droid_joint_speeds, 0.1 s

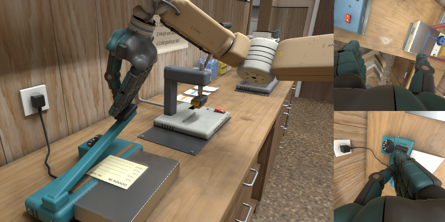R joints 35 69 86 -126 101 31, 567 -613 231, 34 -23 -91, -79 45 -41, 0, tips 0 12 181, 43 24 197, 14 24 197, -14 24 197, -43 24 197. L joints 45 130 131 -51 89 18, 304 343 431, 33 13 -93, 86 -44 25, 156, tips 0 97 180, 43 -93 183, 14 -93 183, -14 -93 183, -43 -93 183. Torso joints 507. Camera 589 35 433, -23 -90 -37, -97 24 2

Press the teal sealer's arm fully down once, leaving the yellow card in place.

[0.38, -0.14, -0.08, -0.17, 0.32, -0.04, 1.00, 0.000, 0.000, 0.000, 0.000, -0.009, -0.005, 0.000, 0.000, 0.000, 0.000, 0.000, 0.000, 0.000, 0.000, 0.000, 0.01, -0.02, 0.00, -0.01, 0.02, 0.01, 0.00, 0.000, 0.000, 0.000, 0.000, 0.000, 0.000, 0.000, 0.000, 0.000, 0.000, 0.000, 0.000, 0.000, 0.000, 0.000, 0.000]
